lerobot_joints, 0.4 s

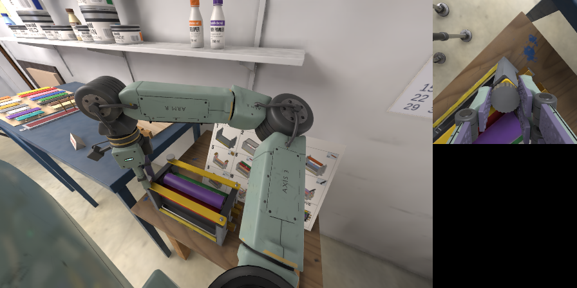R joints -7 113 -69 116 -60 97 -13, 343 365 1002, 0 0 -100, 61 79 0, 28. Torso joints 615. Base. Head 32 39. Camera 228 45 1355, 66 41 -64, 53 -85 0
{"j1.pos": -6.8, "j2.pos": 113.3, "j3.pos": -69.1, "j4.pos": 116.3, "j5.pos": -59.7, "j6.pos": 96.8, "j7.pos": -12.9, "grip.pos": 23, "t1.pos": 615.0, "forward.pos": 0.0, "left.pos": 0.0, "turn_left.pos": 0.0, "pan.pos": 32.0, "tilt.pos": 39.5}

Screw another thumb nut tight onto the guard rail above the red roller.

{"j1.pos": -6.9, "j2.pos": 113.1, "j3.pos": -69.0, "j4.pos": 116.2, "j5.pos": -59.9, "j6.pos": 97.0, "j7.pos": 41.3, "grip.pos": 0, "t1.pos": 614.1, "forward.pos": 0.0, "left.pos": 0.1, "turn_left.pos": 0.0, "pan.pos": 32.0, "tilt.pos": 39.5}
